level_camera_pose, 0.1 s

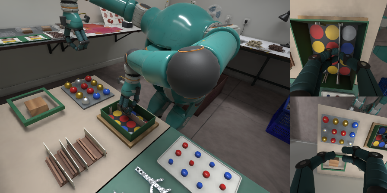R -278 240 656, 0 100 0, 87 0 -50, 13, tips 0 -15 130, 12 15 130, -12 15 130. L -29 434 500, -5 100 -5, 68 7 73, 0, tips 0 8 144, 12 -7 146, -12 -6 146. Base. Camera 478, 6 58 82, 100 -10 0
R430560414500600500587500450013t500500500i500500500m500500500 L493609375495600495568507573000t500500500i500500500m500500500 B500500500

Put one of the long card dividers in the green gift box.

Lt500502500i500498500m500498500
